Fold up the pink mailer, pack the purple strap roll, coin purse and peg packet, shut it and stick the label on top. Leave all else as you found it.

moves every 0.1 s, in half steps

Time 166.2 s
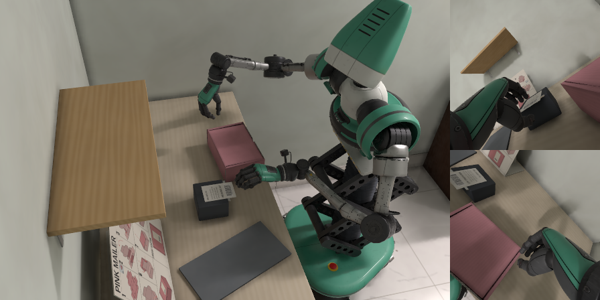C543 R487786611529596503418527450010t515534624i521559625m504559625r488560621l472562609e551768672 L512802531423562483560579513036t515479624i521427625m504428625r487427622l473425609e623800480

Le519516521
hold
R500500500
hold
hold
L473508490t500495500i500504500m500505500r500505500l500506500
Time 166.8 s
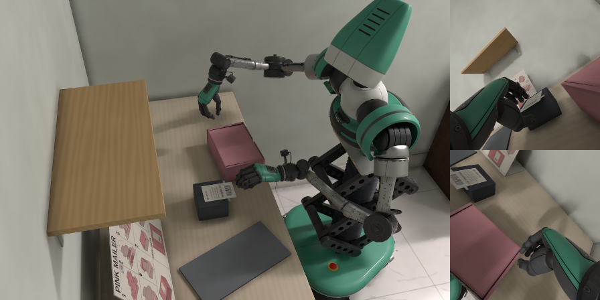C543 R487786611529596503418527450010t515534624i521559625m504559625r488560621l472562609e551768672 L512802531423562482560579513036t515479624i521427625m504428625r487427622l473425609e626802483

L447514481
L443512482i500505500m500505500r500505500
L460504489t500496500i500505500m500504500r500504500l500504500
L479498495t500499500i500501500m500501500r500503500
Lt501492498i500503499m500502499
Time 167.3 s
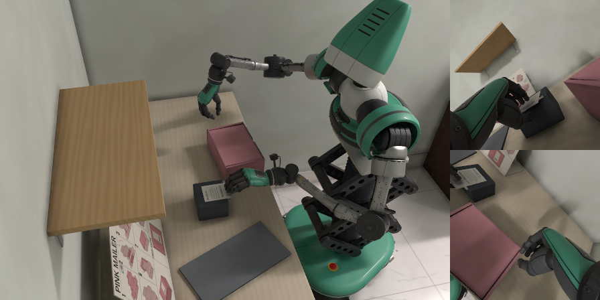C543 R487786611529596503418527450010t515534624i521559625m504559625r488560621l472562609e551768672 L502804527423562483560579513024t515473624i521434625m504434625r487433622l473431609e620803485

Lt500499500i500501500m500501500
Lt501494498i500504499m500502499r500505500l500505500
Lt500502501i500500501m500501501r500502500l500502500
Lt500498501i500503501m500504501r500505500l500505500
Li500503501m500504501r500505500l500505500
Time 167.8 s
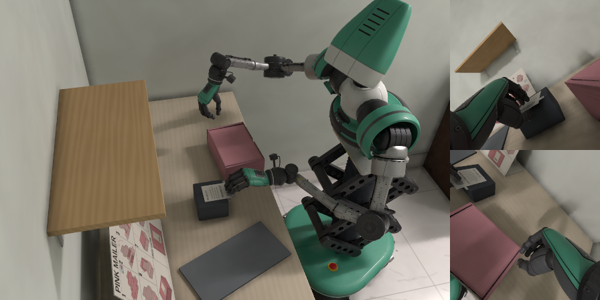C543 R487786611529596503417527450010t515534624i521559625m504559625r488560621l472562609e551768672 L502804527423562483560579513019t515469624i521436626m504436626r487437622l473436609e620803485

Lt500497501i500506500m500506500r500505500
Lt500495500i500507499m500506499r500505500l500505500
Lt500495500i500506500m500506500r500505500l500505500
Lt500494500i500506500m500505500r500505500l500505500
Lt500495500i500505500m500505500r500505500l500505500
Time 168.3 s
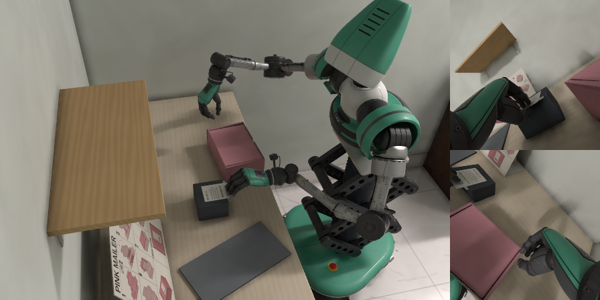C543 R487786611529596503418527450010t515534624i521559625m504559625r488560621l472562609e551768672 L502804527423562483560579513006t515464625i521444626m504444626r487445622l473443609e620803485

Lt500497499i500503499m500502499r500505500l500505500
Lt501490496i500505498m500504498
Lt502482492i500509496m500506496r501503499
Lt502479491i499510495m500507496r501505498
L500504500502500499500t502482493i499510495
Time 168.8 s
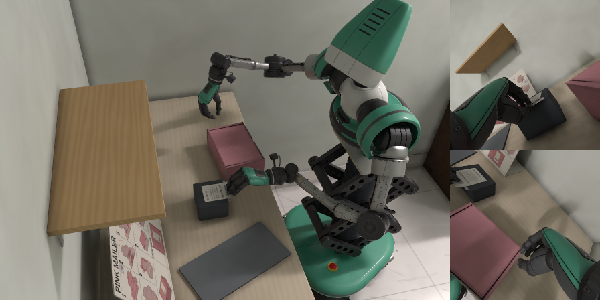C543 R487786611529596503417527450010t515534624i521559625m504559625r488560621l472562609e551768672 L502803527423561482560579513000t516459623i521446625m504445626r487448623l473449609e620803485

Lt501484494i499511496m500508497r501506497
hold
hold
Lm501507496
hold
hold
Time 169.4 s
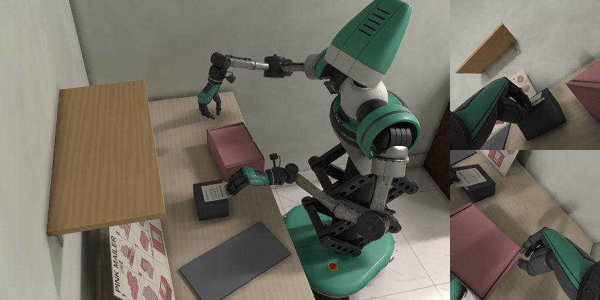C543 R487786611529596503417527450010t515534624i521559625m504559625r488560621l472562609e551768672 L502803527423561482559579513000t516459623i521447625m504446625r487448622l473449609e620803485

L504492502
L510476503
L521448505e495490486
L530420508
L530398511502498496500i499511495m500505498r500501499l500501500
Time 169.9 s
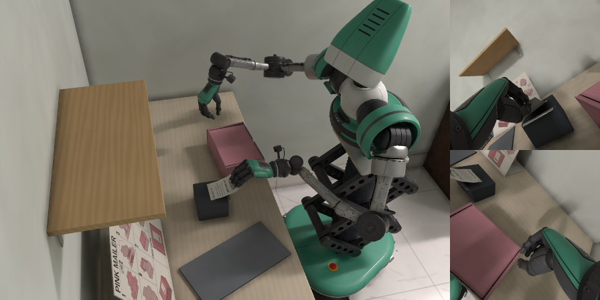C543 R487786611529596503417527450010t515534624i521559625m504559625r488560621l472562609e551768672 L506792528423562483560579514000t516458623i521447625m504448624r488453620l473449609e619801483

L524394520503498490500
L505414553502498489500e427506542
L485444586502498489500e407512576
L473472610502498489500r500499501e404512603
L468486618502498489500e414504610
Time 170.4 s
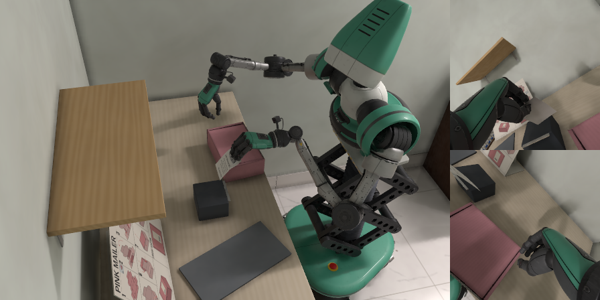C543 R487786611529596503418527450010t515534624i521559625m504559625r488560621l472562609e551768672 L505776543429569483567573517000t516458623i521448625m504448624r488452620l473450609e601803496

L467494619502498489500e422494612
L466494618502498489500e432484612
L465494616504498488500e438474606
R500500497 L466496618505498489500e432454587
R506504484 L476502618503498490500e429438565
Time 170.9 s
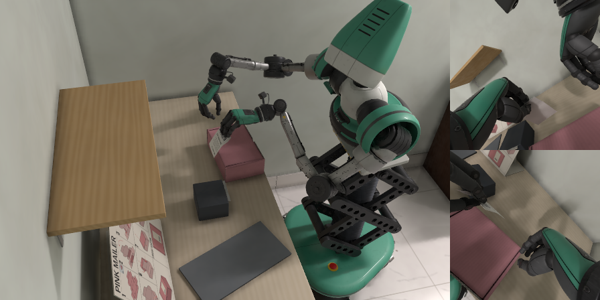C543 R487786611529596503417527450010t515534624i521559625m504559625r488560621l472562609e551768671 L496776573437576483573565520000t516458623i521448625m504448624r488451621l473450609e583797522

R510508469 L493512611503498490500e435432551
R513512459 L531532586e457452523
R515512455 L566554559e478474496
R521516451 L581578535e488488479
R529520448 L573584524e492490481
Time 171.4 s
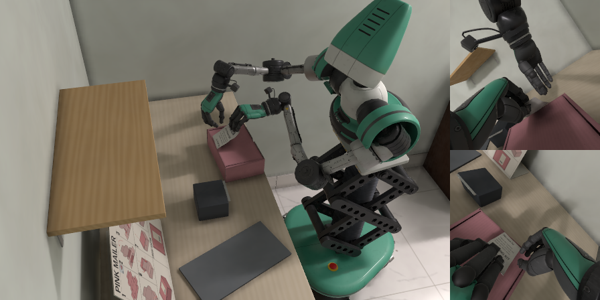C543 R491789599529596503418527450010t515534624i521559625m504559625r488560621l472562609e549770668 L507788594440578483575562521000t516458623i521448625m504448624r488451621l473450609e573787527

R532526448 L548572512e499500488
R530524452 L523550505e505506494
R520514466 L508526501
hold
R502500499
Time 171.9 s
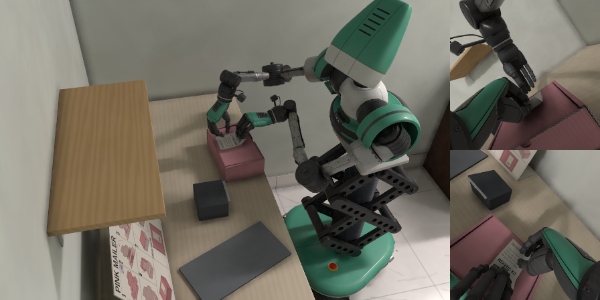C543 R496793591529596503417527450010t515534624i521559625m504559625r488560621l472562609e549773665 L511797595440579484576562521000t516458623i521447625m504448624r488451621l473450609e573787525

hold
Lt500485494i499512495r500502499
L499500498
hold
L499502496
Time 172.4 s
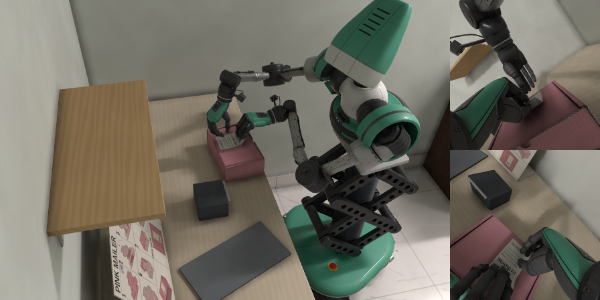C543 R496793592529596503418527450010t515534624i521559625m504559625r488560621l472562609e549773665 L511797595441579484576562521000t516458623i521448625m504448624r488452621l473450609e573787525

hold
hold
hold
R501520502 L503500500
R500538503 L507500503
R500546503
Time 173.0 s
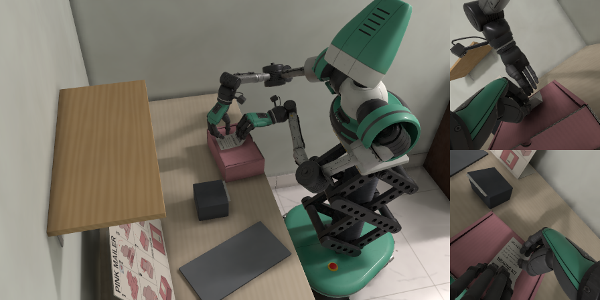C543 R496797592530595503418527450010t515534624i521559625m504559625r488560621l472562609e551775665 L512797595441579483576562521000t516458623i521448625m504448624r488451621l473450609e573787525

R500536503 Lt499489496i499509496m501503499
R501522502 Lt500496499i500503499m500501500r500501500
Lt500501500i500499500m500499500r500499500l500499500
Li500498500r500498500l500498500
Ri500502501m500503502 Lt500502500i500497500m500498500r500497500l500497500
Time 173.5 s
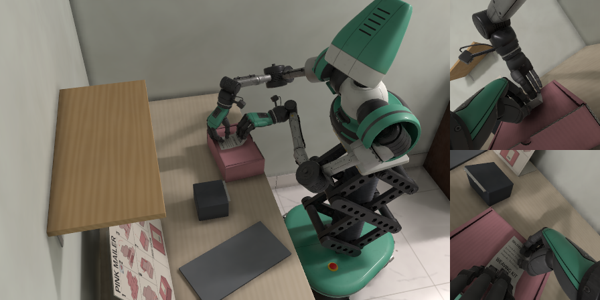C543 R496801592529596503417526450009t515534624i521558625m504558624r488560621l472562609e552776666 L512797595441579484576562521000t516460624i521447625m504447625r488451621l473449609e574788525

Lt500502500i500497500m500497500r500497500l500497500
Rm499504502 Lt500506500i500493500m500493500r500492500l500494500
Ri500503501 Lt500508500m500493500r500491500l500490500
Rm499504502 Lt499509500r500491501
Ri501504501 Lt499508501m500497501l500493500
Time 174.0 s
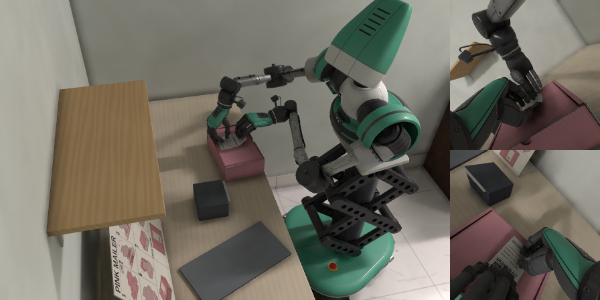C543 R496801592529596502417526450009t515534624i521558625m504558624r488560621l472562609e552776666 L512797595441579484576562521013t516468624i521440625m504440625r487441621l473439609e574788525

Rm500505503 L500498500r500497501
L507498503i500499500
Rm500506503r500500501 L513498505
Ri500505501 L519498506t498501500
L520496508t498501500
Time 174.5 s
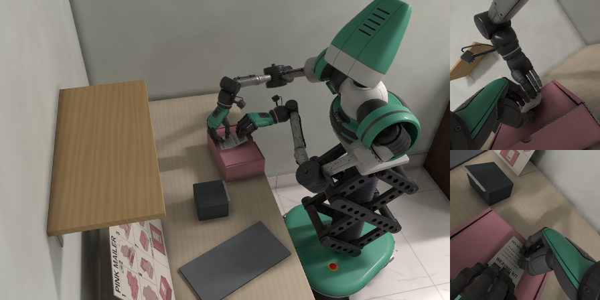C543 R496801592529596503417526450008t515534624i521558625m504557624r488559622l472562609e552776666 L514797596441579484576562521019t515472625i521438625m504438625r487438622l473436609e574788525

Rm500508503 L512498504t500497500
R500508500r500501500 Lt501496500
hold
Rm499508504
Ri500505502 L498500501
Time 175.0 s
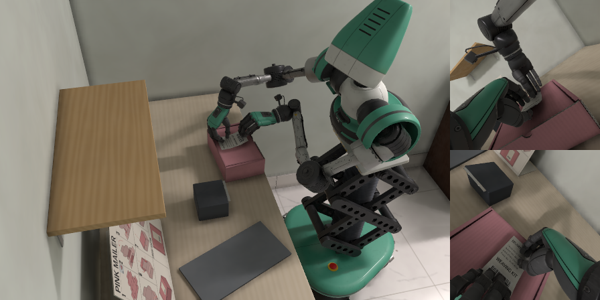C543 R496801592529596503417526450010t515534624i521559625m504558625r488560622l472562609e552776666 L516797596441579484576562521015t515468625i521438625m504438625r487438622l473436609e574788526

Rm499509504r499501500
L511500505497498507500t500499500i500499501m500501500r500502500l500502500
L529502514494496516500t500493498i500502499m500502499
Rm500509503r501500500 L548502522493496525500t500498500i500501500m500502500e517518527
Rm500510503 L553502526492496527500t500496499i500502499e526526533
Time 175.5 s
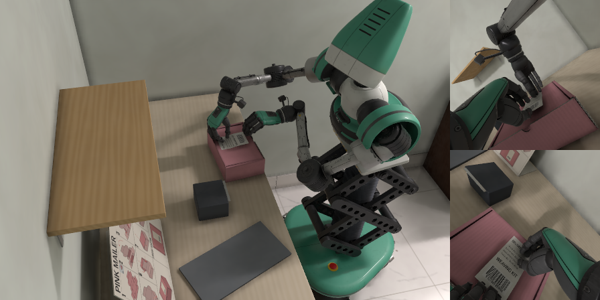C543 R496801592529596503417526450010t515534624i521559626m504558625r487561622l472562609e552776666 L521796599434572480569569521010t515464624i521439625m504440625r487440622l473438609e575790529

L555502525491494529500t501491497i500505499m500503499e532530534
L551502523491494529500t500501500i500499500m500501500e533526536
Ri501505501 L540516518493496522500t500496499i500502500m500502499e539530527
L517538510496498512500t499506502i500498501m500499500e546538514
Rm500509504 L500558500i500500501e554542503
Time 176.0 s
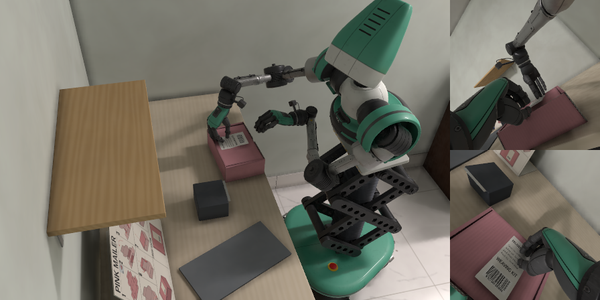C543 R496801592529596503417526450011t515534624i521560626m504560625r488561622l472562609e552776666 L531799604421556473553583518005t515461623i521441625m504442625r488440622l473438609e585797536

L492564496m500498501e557542501
L488556496m500499501e552534500
L481544494e540524501
Ri500504501 L478528493e524514500
Rm499509504
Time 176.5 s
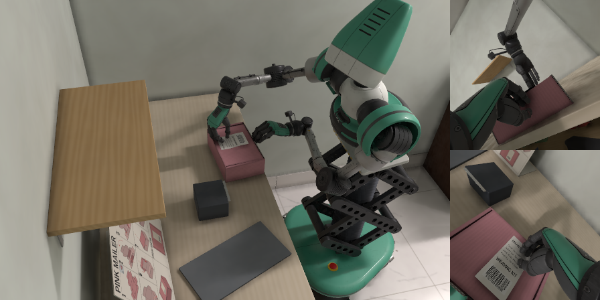C543 R496801592529596503417526450011t515534624i521560626m504560625r488561622l472562609e552776666 L528811603421555473552583518010t515465624i521440626m504441625r488440622l473438609e596805536

hold
Ri500503500
Ri500502500
R504510502
R527512508
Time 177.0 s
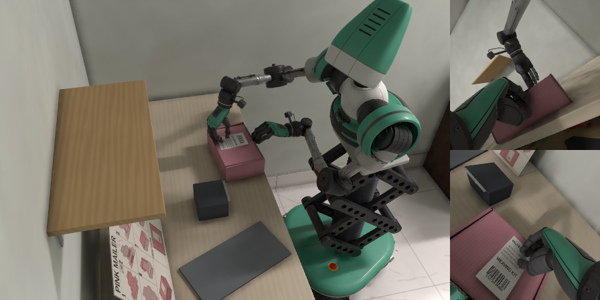C543 R496800592528596503417526450012t515534624i521562626m504560625r488561622l472562609e552776666 L528812603421555473552583518009t515465624i521441625m504441625r488440622l473438609e596805536

R553512516i500500501 Lm501498500
R571514521i500498500
R575514523i500497499m500506503
R575516523 Lm500497501
R567512519m500504503 Li500499500
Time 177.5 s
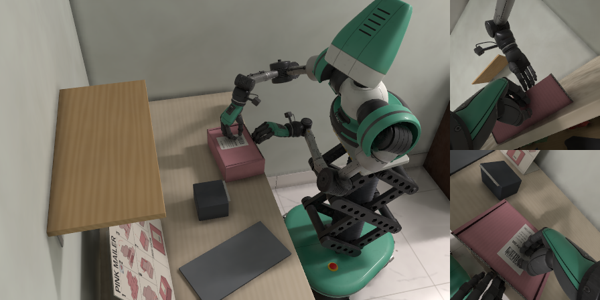C543 R509800596527596502417525450013t515534624i521560625m504563626r488561622l472562609e560776676 L528812602421555473552583518009t515465624i521441625m505442624r488440622l473438609e596805536

R526494499501502494500m500503503 Lm500497502
R481478474
R445478453500500497500m500501501 Lm499497502
R435486446m500496498
R433496444m500495497
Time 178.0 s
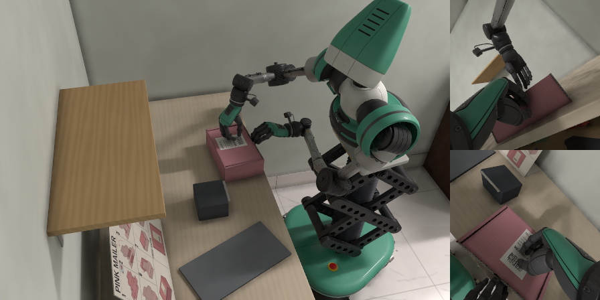C543 R507798590530595503417527451013t515534624i521560625m504564628r488560622l472562609e554777668 L527812602421556473553583518011t515465624i521440625m504439626r488440622l473438609e596805536

R436500447m500496497 Lm500499500
R453514465 Lm500500499
R474530484 Lm500502499
R490526497m500499500
R503512500
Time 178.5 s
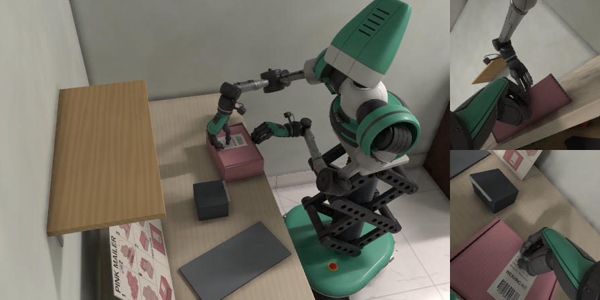C543 R497801583530595503417527451010t515534624i521559625m504559624r488560621l472562609e548777659 L527812602421556473553583518011t515465624i521440625m504439626r488440622l473438609e596805536

R530506511i500501501r499501500
R558508520m500502502
R578508528e537504555
R583508527m500503502
R583508527
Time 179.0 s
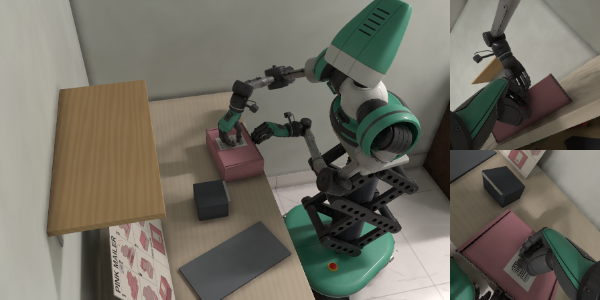C543 R507801586528596503417526451010t515534625i521559625m504558625r487560621l472562609e554778668 L527812602421556473553583518010t515465624i521440625m504440626r488440622l473438609e596805536

R576510524
R552508517m500504502
R526508509
Ri500502501
hold
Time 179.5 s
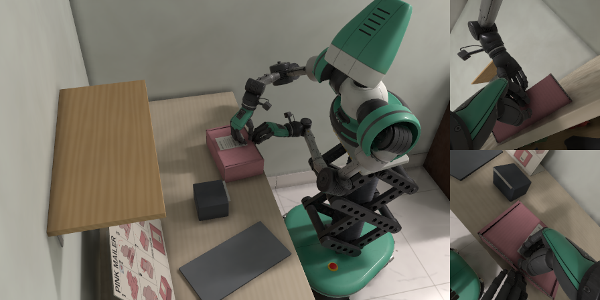C543 R519801590528596503417526451010t515534625i521559625m504559625r487560621l472562609e559778674 L527812602421556473553583518010t515465624i521440625m504440626r488440622l473438609e596805536

Rm500504502
R498492504i500502500 L514498500e514508500
R488468511m500505502 L540496498e542522500
R471442525500500503500t500495500i500505500m500509501r500505500l500505500 L554494476t500506500i500495500m500495500r500494500l500495500e567534480
R456428546500498510500t500490500i500510500m500509499r500510500l500509500 L549490438t500512500i500489500m500489500r500491500l500490500e566534444
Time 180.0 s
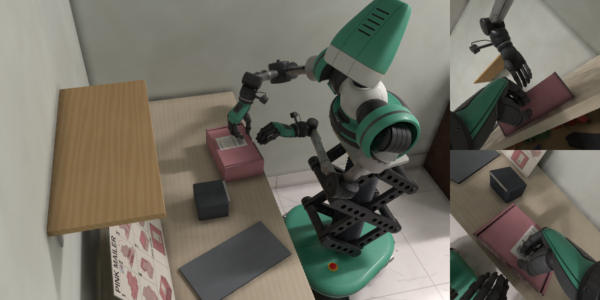C543 R515794594528596503417525451017t515532625i521563626m504566627r487563621l472564609e558776674 L535811599422556473553583518015t515468624i521438625m504438626r487437622l473435609e603809535

R445432564499496516500t500485500i500514500m500512499r501510500l500511500 L538490405t500517500i500484500m501487500r500485500l499485500
R438446576497494517500t500486500i500513500m500511499r500514500l500513500 L534492392t500514500i500487500m500486500r500486500l500487500
R433460582497496517500l500511500 L534492392i500492500m500491500l500491500
R433468585499496516500 L534492395r500496500e528492394
R434470586500496517500m500501500r500502500 L530490393500498500500e525484394
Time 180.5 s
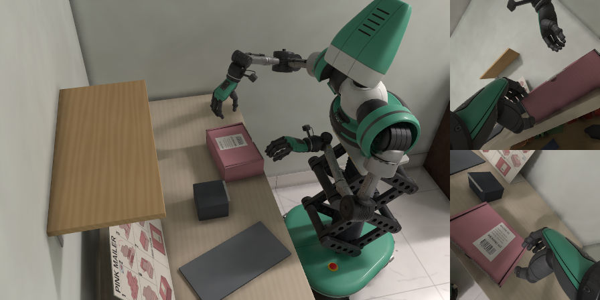C543 R498782613514599501416513447046t515516625i521577626m504578626r487578621l472580610e561768683 L544809574421556474553583518046t515484624i521423625m504422626r487422622l473420609e614812510

R434472586498496518500 L524486392e525474394
R432474587498496518500 L516482391e526466395
R431472586497496517500 L504476392e525456397
R447478567499496513500 L494474391e523446398
R473488534 L490470392e524436402
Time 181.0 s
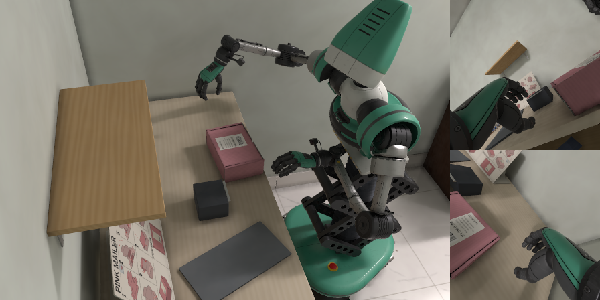C543 R482776632501600500417500444047t515516625i521577626m504578626r487578621l472581609e565763688 L546803546421556474553583518047t515484624i521423625m504422626r487422622l473420609e620802483

L491476415
L496486456
hold
hold
hold
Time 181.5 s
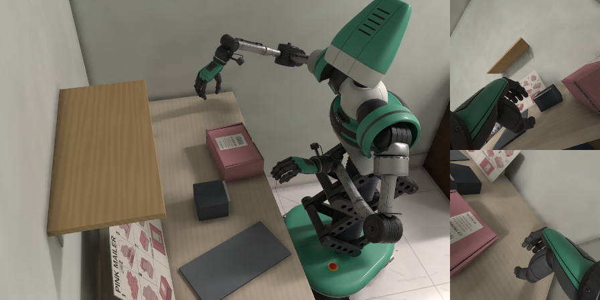C543 R482776633500600500417500444047t515516625i521577626m504578626r487578621l472581609e565763688 L546801538421556473553583518047t515484624i521423625m504422626r487422622l473420609e623795474

hold
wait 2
R500498500
hold
L502502499
hold
